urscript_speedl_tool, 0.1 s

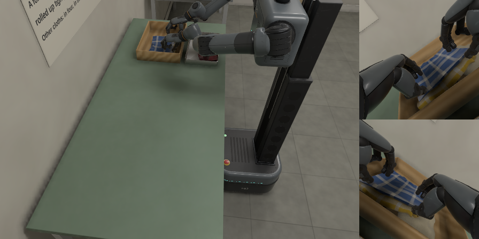R -36 889 1573, -27 96 -10, -96 -27 3, 32, tips 17 22 123, 26 71 124, 6 71 124, -13 41 66. L -56 900 1436, -24 96 17, 93 27 -23, 32, tips 17 -23 124, 26 -71 125, 6 -71 125, -13 -40 66. Base. Camera 963, 1 73 68, 100 -1 0

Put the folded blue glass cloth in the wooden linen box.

speedl(in_tool([0.005, -0.004, -0.030, 0.00, 0.00, 0.00]), a=5) # right
rq_move(170) # right
set_thumb([0.000, 0.000, 0.000]) # right
set_index([0.000, 0.000, 0.000]) # right
set_middle([0.000, 0.000, 0.000]) # right
set_ring([0.000, 0.000, 0.000]) # right
speedl(in_tool([-0.001, 0.008, -0.030, 0.00, 0.00, 0.00]), a=5) # left
rq_move(169) # left
set_thumb([0.000, 0.000, 0.000]) # left
set_index([0.000, 0.000, 0.000]) # left
set_middle([0.000, 0.000, 0.000]) # left
set_ring([0.000, 0.000, 0.000]) # left
set_base([0.000, 0.000, 0.00])
